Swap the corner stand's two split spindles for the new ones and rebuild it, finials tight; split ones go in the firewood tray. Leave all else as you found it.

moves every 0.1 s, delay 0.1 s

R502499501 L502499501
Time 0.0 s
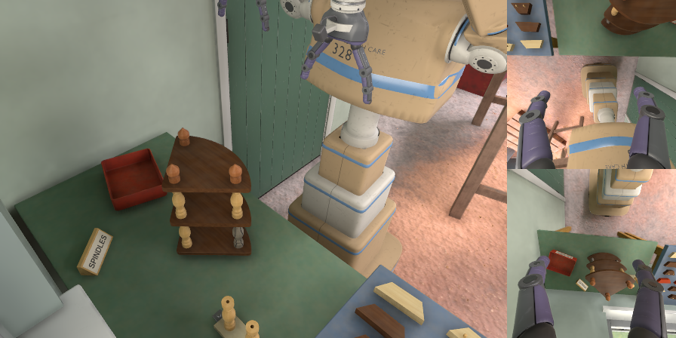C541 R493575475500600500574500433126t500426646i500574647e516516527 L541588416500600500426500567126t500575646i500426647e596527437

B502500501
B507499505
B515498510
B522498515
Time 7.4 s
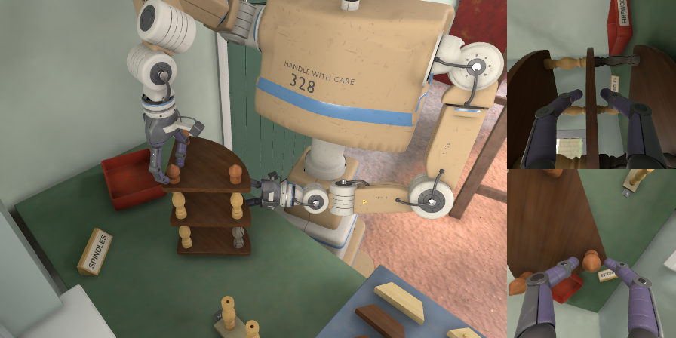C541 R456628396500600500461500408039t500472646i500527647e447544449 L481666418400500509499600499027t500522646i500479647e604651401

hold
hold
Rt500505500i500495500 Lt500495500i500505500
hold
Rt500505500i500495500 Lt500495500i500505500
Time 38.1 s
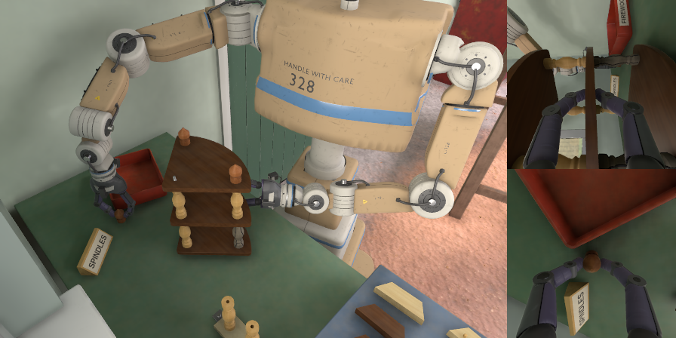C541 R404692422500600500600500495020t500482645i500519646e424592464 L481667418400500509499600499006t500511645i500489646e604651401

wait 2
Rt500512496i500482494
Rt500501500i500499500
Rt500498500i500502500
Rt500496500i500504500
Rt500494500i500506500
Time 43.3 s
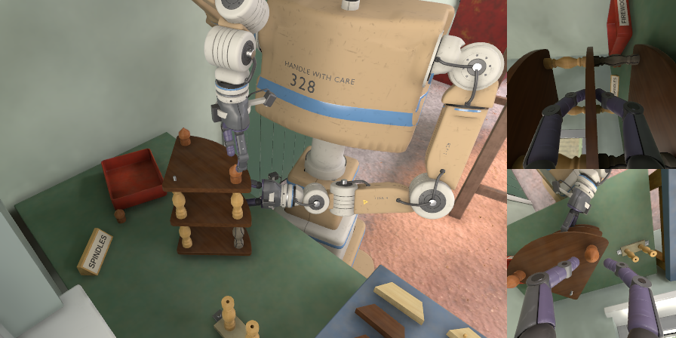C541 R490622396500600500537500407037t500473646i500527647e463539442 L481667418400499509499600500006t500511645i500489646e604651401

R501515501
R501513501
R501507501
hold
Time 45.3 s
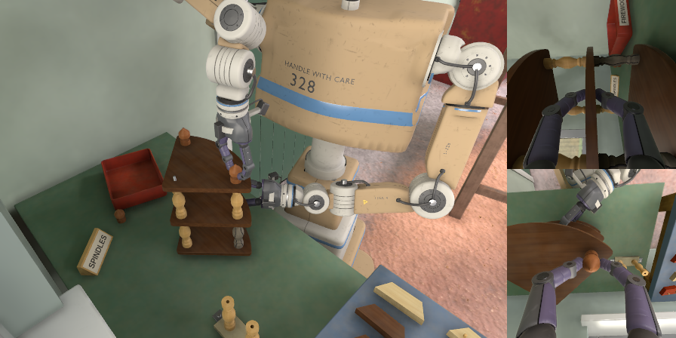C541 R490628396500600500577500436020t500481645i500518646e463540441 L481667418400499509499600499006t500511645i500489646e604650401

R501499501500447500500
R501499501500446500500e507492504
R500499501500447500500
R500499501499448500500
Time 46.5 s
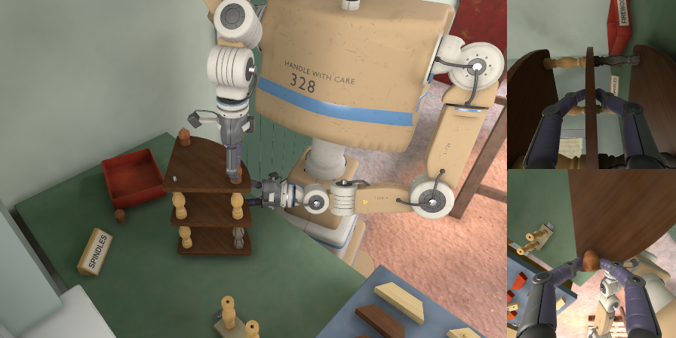C541 R490628396500600500480500598020t500481645i500518646e470532445 L481667418400499509499600500006t500511645i500489646e604651401

R501499501500447500500
R500499501500446499500e498502499
R501499501499446500500
R501499501499447500500e499501498
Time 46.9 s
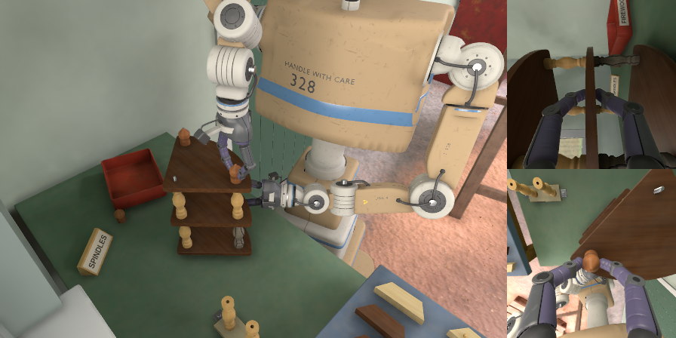C541 R490628396500600500416500555020t500481645i500518646e470532445 L481667418400499509499600499006t500511645i500489646e604651401

R501499501500447500500
R500499501500446500500e499502498
R501499501500447500500e498503498
R501499501500447500500
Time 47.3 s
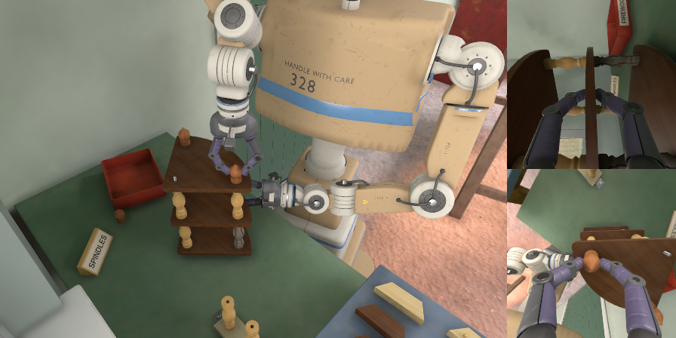C541 R490628396500600500401500489020t500481645i500518646e470532445 L481667418400499509499600500006t500511645i500489646e604650401

R501499501500447500500
R500499501500450500500
R500499501500468499500
R500499501500488500500
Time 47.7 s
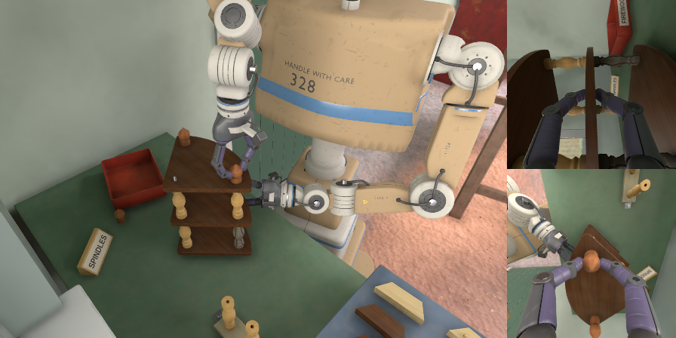C541 R490627396500600500428500431020t500481645i500518646e472530446 L481667418400499509499600499006t500511645i500489646e604650401

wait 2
Rt500517493i500475488
Rt500506498i500491497
Rt500499500i500501500
Rt500497500i500503500
R501500501t500496500i500504500
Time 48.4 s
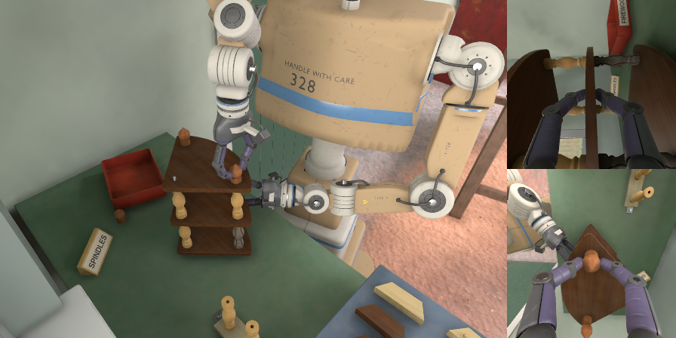C541 R490627396500600500430500429025t500479645i500520646e473530446 L481667418400499509499600500006t500511645i500489646e604650401

hold
R501499501
Ri500502500
R501498501500504500500t500499500i500502500
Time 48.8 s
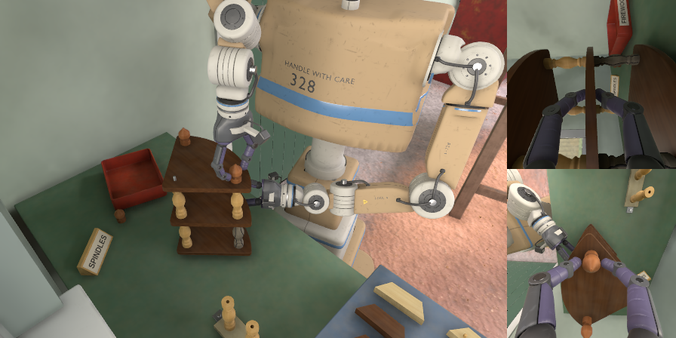C541 R490628396500600500430500429030t500476645i500523646e473530446 L481667418400499509499600499006t500511645i500489646e604650401

R501498501500523500500
R501499501500544500500
R501499501500555500500
R500499501500556500500t500499501
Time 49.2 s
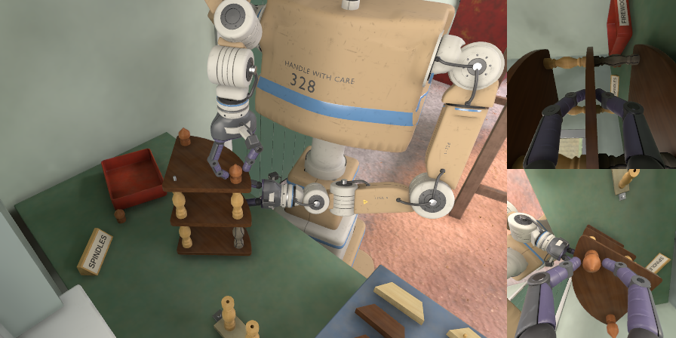C541 R490628396500600500403500475033t500475645i500524646e470533445 L481667418400499509499600500006t500511645i500489646e604650401

R500499501500557500500
R501499501500557500500
R501499501500556501500
R501499501500556501500
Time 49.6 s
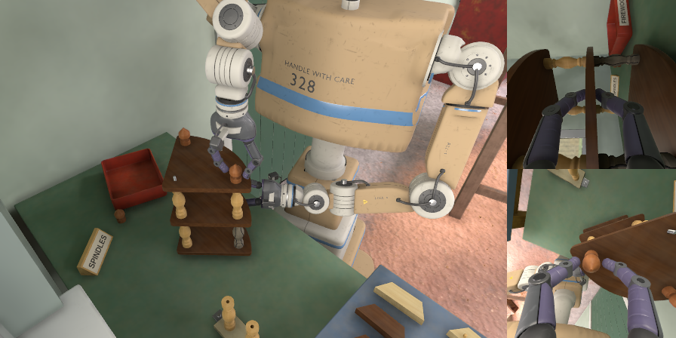C541 R490628396500600500417500555034t500474646i500525646e465536443 L481667418400500509499600499006t500511645i500489646e604650401

R501498501500557500500
R501499501500557500500
R501499501500557500500
R501499501500555500500e497507496
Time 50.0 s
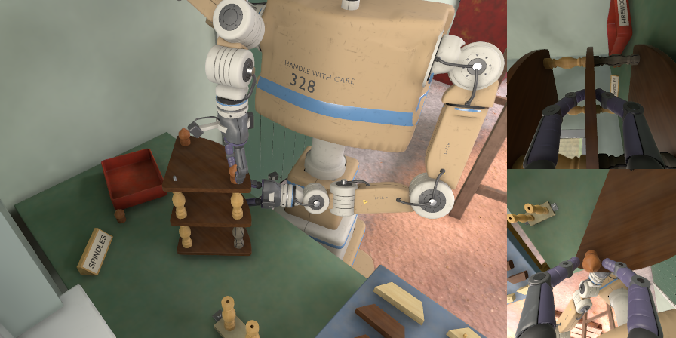C541 R490628396500600499496501600034t500474646i500525646e462541441 L481667418400499509499600500006t500511645i500489646e604650401

R501499501501556500500
R501499501501557500500
R501499501500557500500e500503498
R501499501500557501500
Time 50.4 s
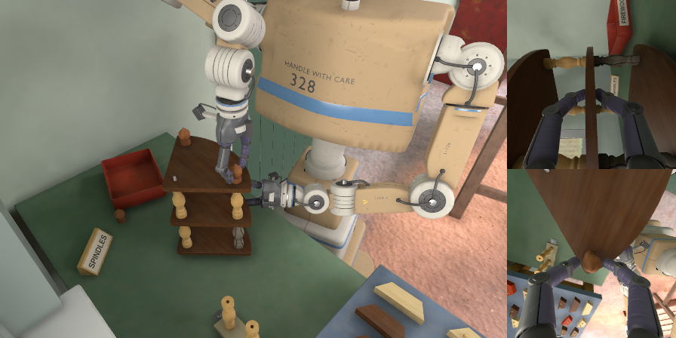C541 R490628396501600500564500577034t500474646i500525646e460543440 L481667418400499509499600500006t500511645i500489646e604651401

R501498502501557501500e502501498
R501499501500556500500e501500499
R501499501500557500500e501499500
R500499501500557500500e500501499
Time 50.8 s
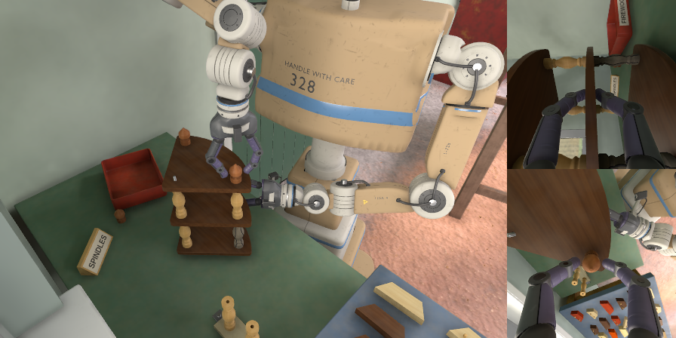C541 R490628396500600500600500503034t500474646i500525646e461543440 L481667418400499509499600499006t500511645i500489646e604651401

R501498501500556500500e501500499
R501499501500557500500e501501499
R501499501500556500500e500503498
R500499501500557500500e500501499
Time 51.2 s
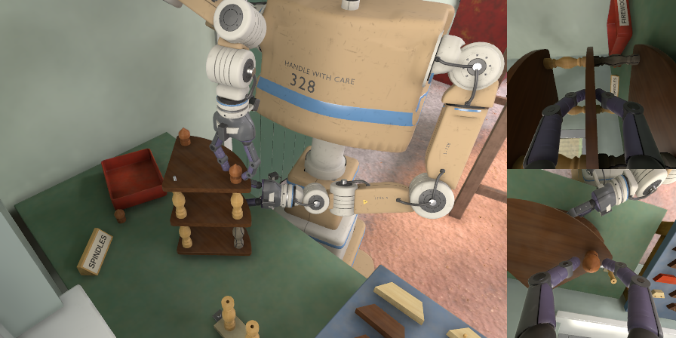C541 R490628396500600500570500429034t500474646i500525646e461543440 L481667418400499509499600500006t500511645i500489646e604651401

R500499501500557500500
R501499501500552500500e501500499
R501499501500534500500
R501498502500513500500
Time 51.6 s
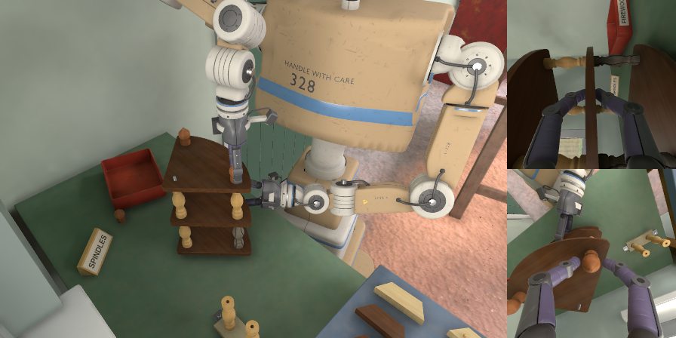C541 R490628396500600500508500400034t500474646i500525646e461543440 L481667418400499509499600499006t500511645i500489646e604650401

hold
hold
Rt500506500i500496501
hold
R501498500t500506500i500495500
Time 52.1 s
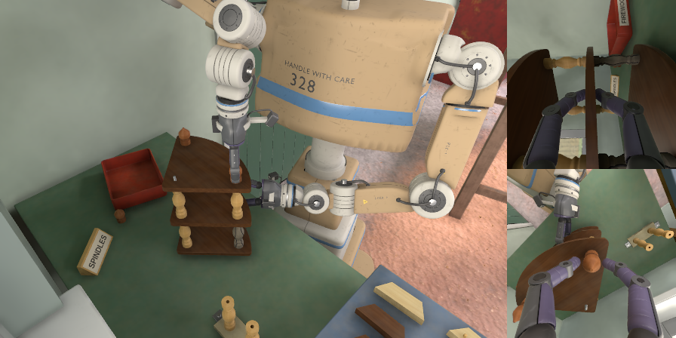C541 R490628396500600500505500400030t500477646i500523647e460543440 L481667418400499509499600500006t500511645i500489646e604650401

Rt500506500i500494500
Rt500501500i500494500
Rt500505498i500494498
Rt500514494i500481492
Rt500523489i500470484
Rt500526488i500466482
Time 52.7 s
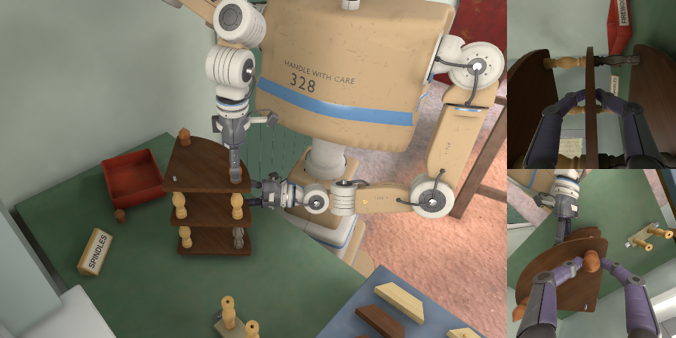C541 R490628396500600500506500400021t500481646i500518646e461543440 L481667418400499509499600499006t500511645i500489646e604650401

hold
R501498501500496500500
R501498501500477500500
R501498501500456500500e507492503
R501498501500446500500
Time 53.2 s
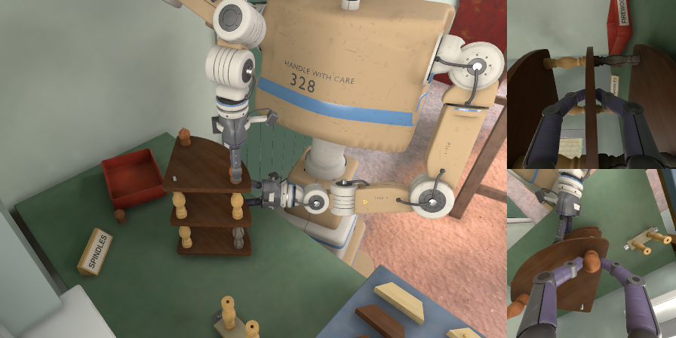C541 R490628396500600500538500407020t500481646i500518646e462541440 L481667418400499509499600500006t500511645i500489646e604650401

R501498501500444500500
R501498501499443500500e507491504
R501498501499443500500
R501498501500443500500
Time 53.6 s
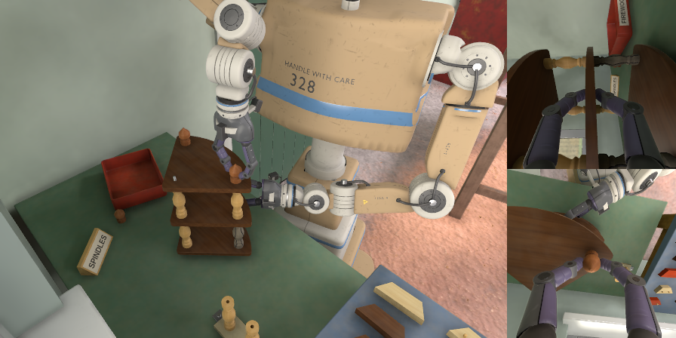C541 R490628396500600500594500466020t500481646i500518646e464538442 L481667418400499509499600499006t500511645i500489646e604651401

R501498501500443500500
R501498501500443500500e510491503
R501498501500442500500
R501498501500443500500
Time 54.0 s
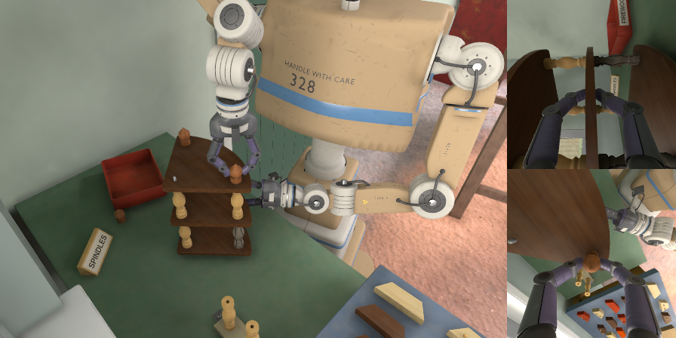C541 R490628396500600500589500546020t500481646i500518646e468534444 L481667418400499509499600499006t500511645i500489646e604650401

R501498501500443500500
R501498501499444500500
R501498501499443500500e501500500
R501498501500443500500
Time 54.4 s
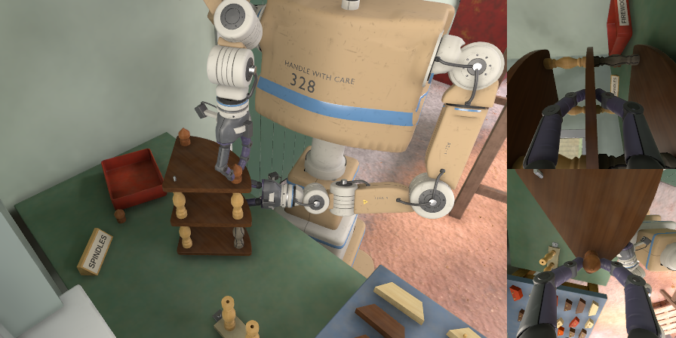C541 R490628396500600500534500594020t500481646i500518646e470532445 L481667418400499509499600500006t500511645i500489646e604651401

R500499501500444500500e499502498
R500499501500442500500
R500498501500443500500e499502499
R501498501500444500500
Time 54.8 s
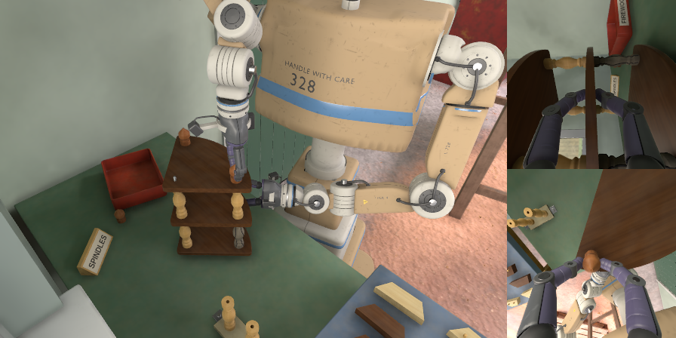C541 R490628396500600500453500588020t500481646i500518646e470532445 L481667418400499509499600499006t500511645i500489646e604651401

R501499501500443499500e499501499
R501499501499443499500e498501499
R501499501499443500500e499501499
R501499501500443500500e500502499
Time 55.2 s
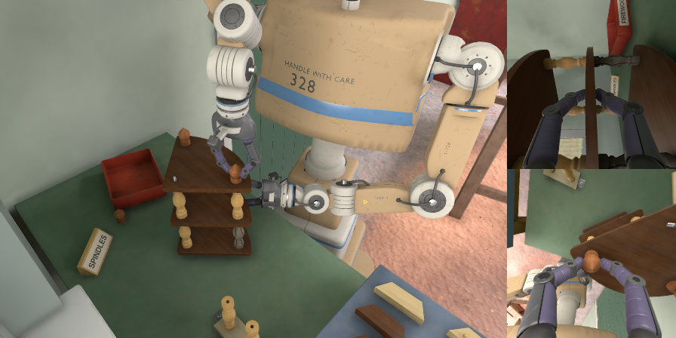C541 R490628396500600500401500514020t500481646i500518646e470532445 L481667418400499509499600499006t500511645i500489646e604650401

R501499501500443500500
R501499501500442500500
R500499501500448500500
R500499501500467500500
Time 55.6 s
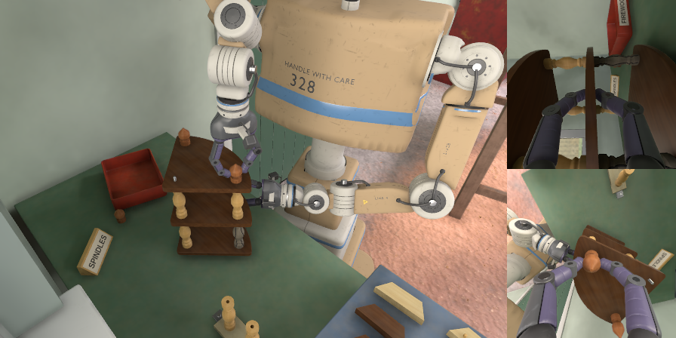C541 R491628396500600500417500444020t500481646i500518646e473531446 L481667418400500509499600499006t500511645i500489646e604651401

hold
R501499501500498500500
hold
hold
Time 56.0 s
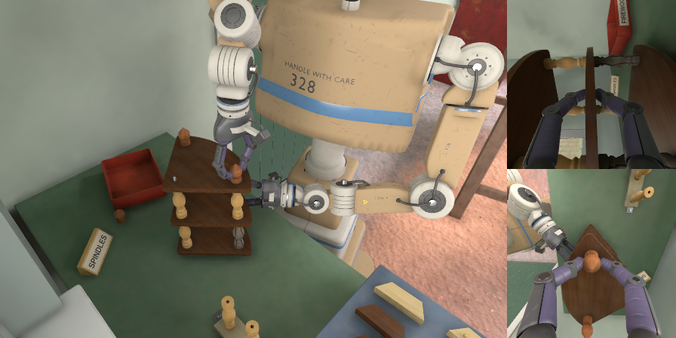C541 R491627396500600500429500429021t500481646i500519646e473530446 L481667418400499509499600499006t500511645i500489646e604651401

Rt500518492i500474488
Rt500506498i500490497
Rt500499500i500501500
Rt500497500i500503500
Rt500495500i500505500
Rt500494500i500505500
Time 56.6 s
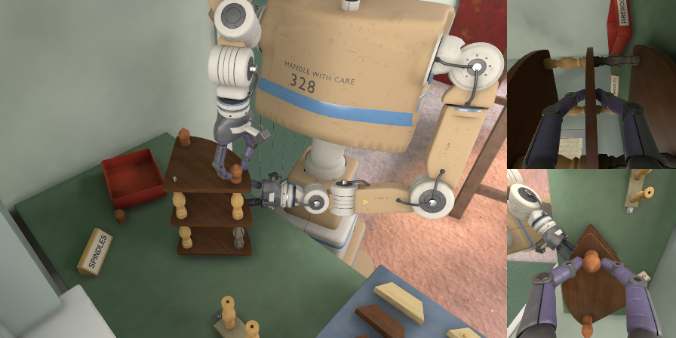C541 R491628396500600500429500429027t500478646i500522647e473530446 L481667418400499509499600500006t500511645i500489646e604651401

Rt500496500
Ri500502500
R500498501500504500500
R500498501500523500500
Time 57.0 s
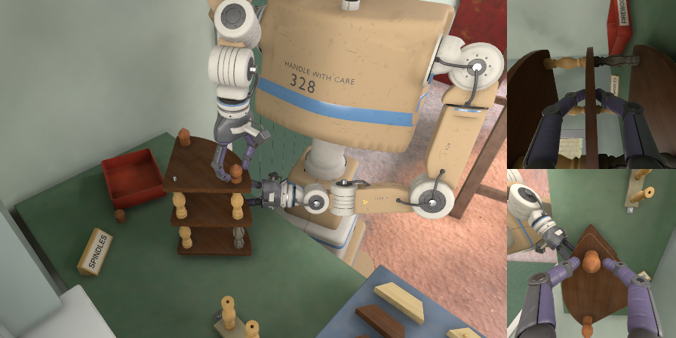C541 R490627396500600500428500431035t500474646i500525647e473530446 L481667418400499509499600499006t500511645i500489646e604651401

R501499501500544500500
R501499501500554500500
R500499501500557500500
R501499501500557500500
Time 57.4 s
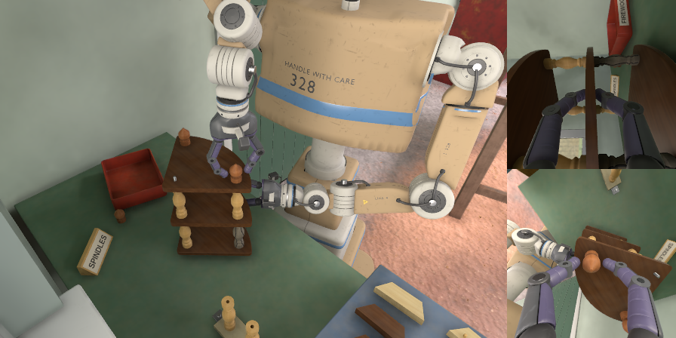C541 R490627396500600500400500495035t500474646i500525647e469533444 L481667418400499509499600500006t500511645i500489646e604651401

R501499501500558501500
R501499501500558501500
R501499501500556500500
R501499501500557500500e494507496
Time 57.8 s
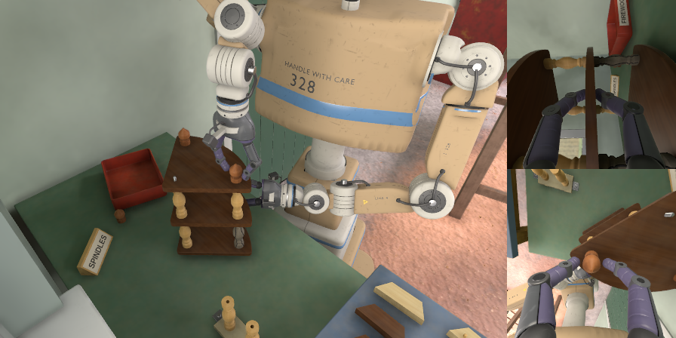C541 R490628396501600500438500579035t500474646i500525647e465537443 L481667418400499509499600499006t500511645i500489646e604651401

R500498501500557500500
R501498501500556500500
R501499501501556500500
R501499501501557500500
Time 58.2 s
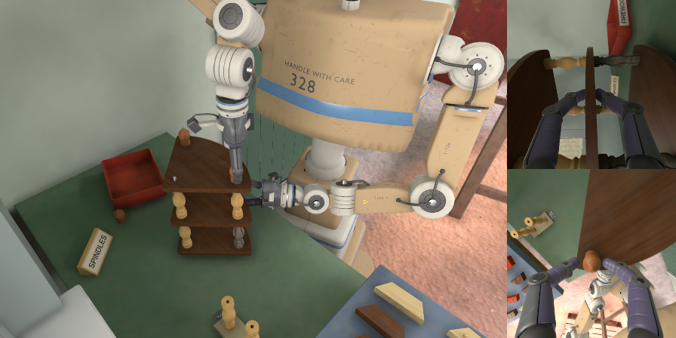C541 R490627396501600500517500599035t500474646i500525647e462540441 L481667418400499509499600500006t500511645i500489646e604651401

R501499501500557501500
R501499501500556501500e498506496
R501499501500557500500e501501499
R501499501500558500500
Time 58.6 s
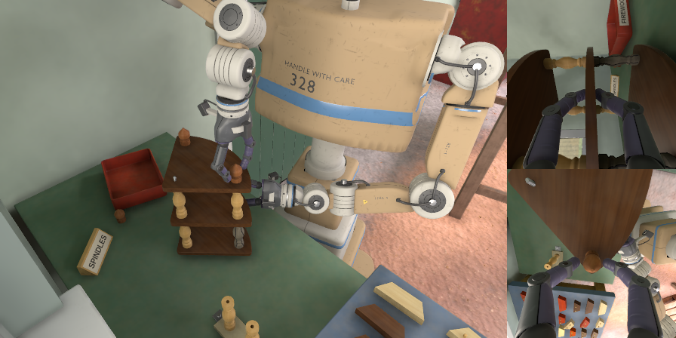C541 R490628396500600500585500553035t500474646i500525647e461543440 L481667418400499509499600500006t500511645i500489646e604651401

R501499502500556500500e501500499
R501499501500556500500
R501499501501556500500e502499499
R501499501501557500500
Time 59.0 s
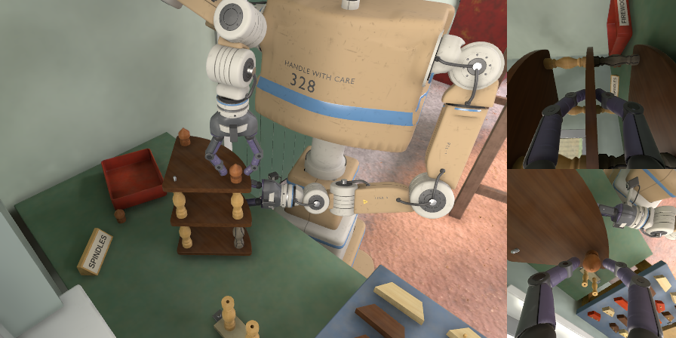C541 R490628396500600500598500483035t500474646i500525647e461543440 L481667418400499509499600499006t500511645i500489646e604650401

R501498501500556500500e502498501
R501499501500557500500
R501499501500557500500e501499500
R501499501500558500500
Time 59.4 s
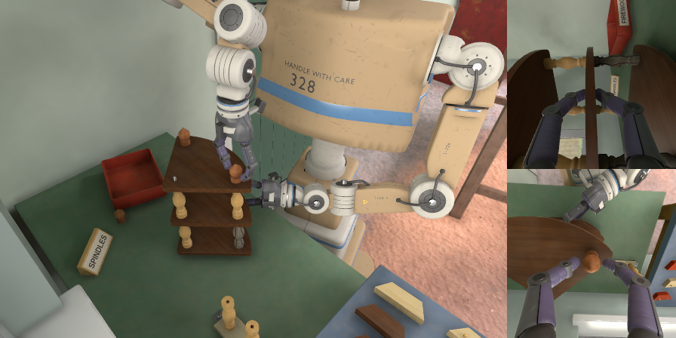C541 R490628396500600500554500416035t500474646i500525647e461543440 L481667418400500509499600499006t500511645i500489646e604650401

R501498501500553501500e499504498
R500499501500533500500
R501499501500513500500
hold
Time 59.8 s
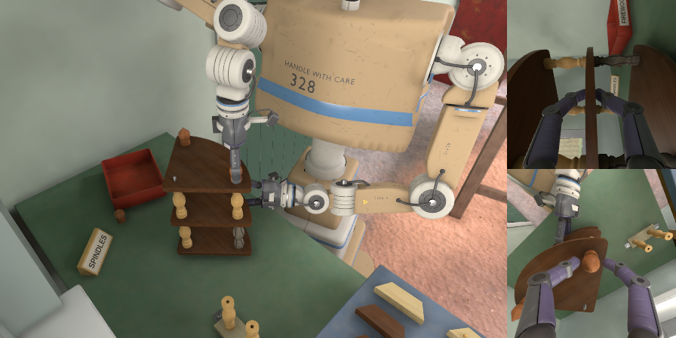C541 R490628396500600500506500400035t500474646i500525647e460544439 L481667418400500509499600500006t500511645i500489646e604651401

hold
R501498502t500505500i500495500
R501497502
Rt500505500i500495500
R500498502500496500500t500505500i500495500
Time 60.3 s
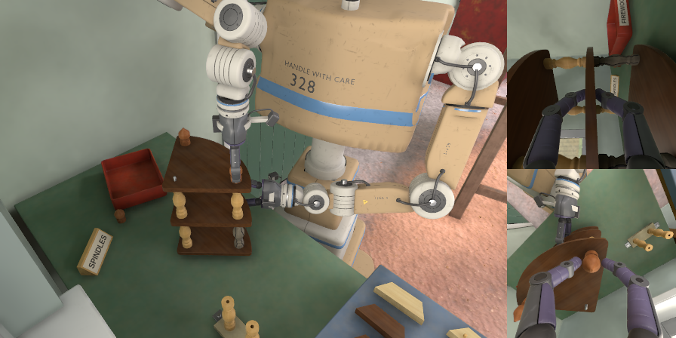C541 R491627396500600500506500400027t500478646i500522647e460544439 L481667418400499509499600499006t500511645i500489646e604651401

R500499501500477500500t500505500i500495500
R501499501500456500500t500504498i500492497
R501499501499445500500t500512495i500479492e506491504
R501499501499445500500t500521490i500468484
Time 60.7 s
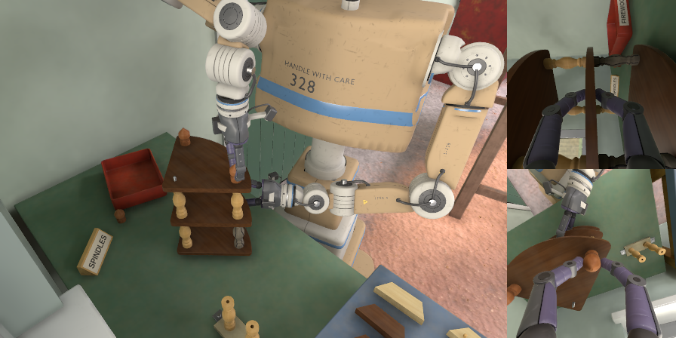C541 R491627396500600500547500412023t500480646i500520647e461542440 L481667418400499509499600500006t500511645i500489646e604651401

R501499501500444500500t500523489i500467482
R501498501500443500500t500523489i500466482
R501498501500444500500i500467483e507490504
R500498501500443500500t500523490
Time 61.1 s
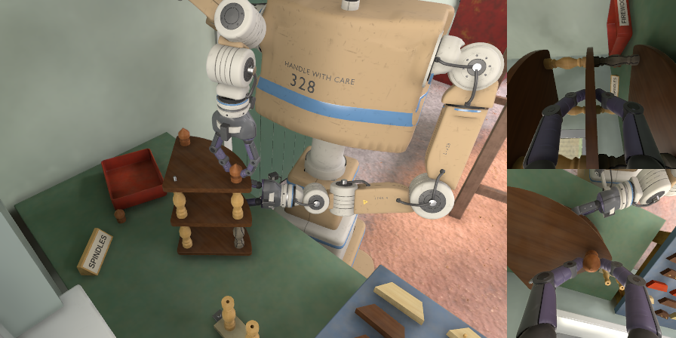C541 R491627396500600500597500475020t500481645i500518646e464538442 L481667418400499509499600499006t500511645i500489646e604651401

R500498501500442500500
R501498501500445500500
R501498502499444500500e509492504
R501499501499444500500
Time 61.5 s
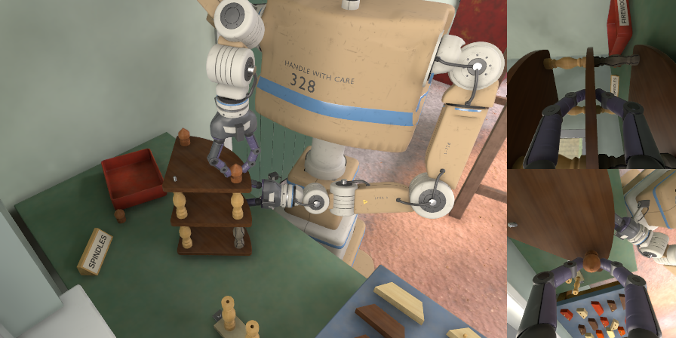C541 R491627396500600500583500555020t500481645i500518646e467534444 L481667418400499509499600500006t500511645i500489646e604651401

R501498501500444500500
R500498501500443500500
R500499501500444500500
R500499501500444500500e500501499
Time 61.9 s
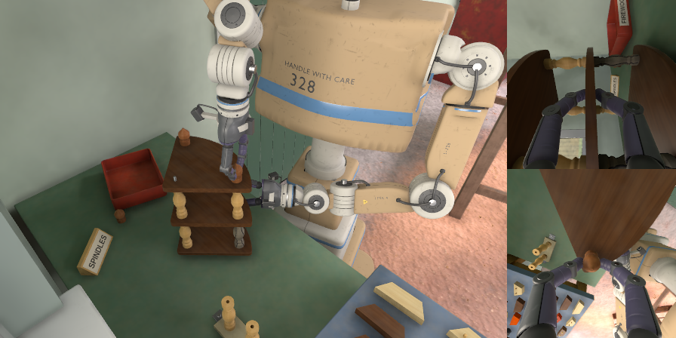C541 R491627396500600500516500599020t500481645i500518646e471532445 L481667418400499509499600500006t500511645i500489646e604651401

R501498501500442500500
R500499501499443499500e499501499
R501499502499443500500e499501500
R501499501500444500500e499502499
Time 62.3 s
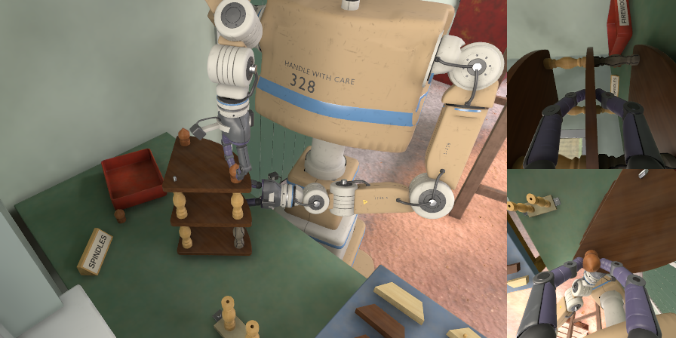C541 R490627396500600500437500578020t500481645i500518646e470532445 L481667418400499509499600499006t500511645i500489646e604651401

R501499501500443500500e500502498
R500499501500443500500
R500499501500443500500e499501499
R501499501500444500500
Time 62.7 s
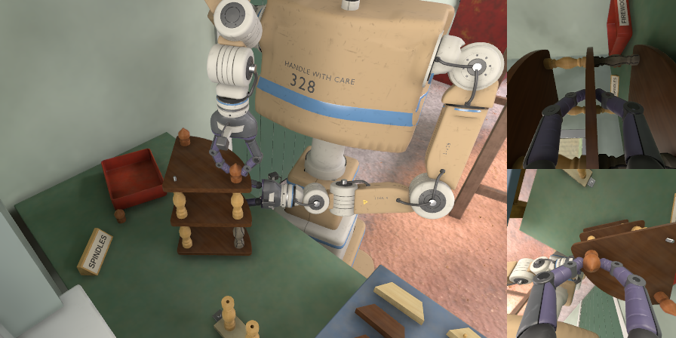C541 R490627396500600500400500505020t500481645i500518646e471532445 L481667418400499509499600499006t500511645i500489646e604651401

R501499501500444499500
R501499501500447500500
R501499501500466500500
hold
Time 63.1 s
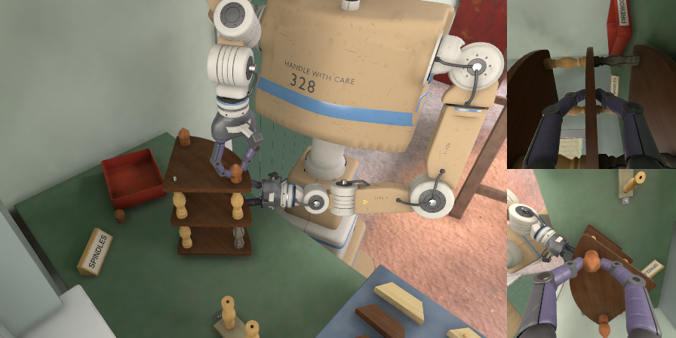C541 R491627396500600500425500434020t500481645i500518646e473530446 L481667418400499509499600499006t500511645i500489646e604651401

R500499501
R500499501500500500500
hold
Rt500517493i500474488
